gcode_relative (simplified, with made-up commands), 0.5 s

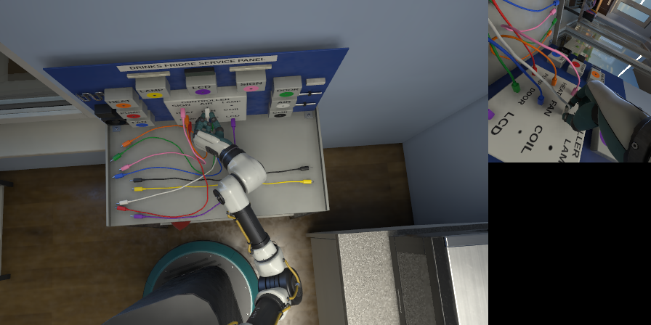R 569 -295 219, 92 -26 -29, 25 97 -5, 0, tips 15 37 124, 16 58 125, 7 45 62, -10 42 56, -22 41 51. Base. Camera 237 -290 1270, 17 -6 -98, -32 -95 0

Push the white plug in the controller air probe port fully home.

G91 G1 X3.2 Y-2.5 Z0.5 A-0.4 B-0.6 C1.9 S0.0
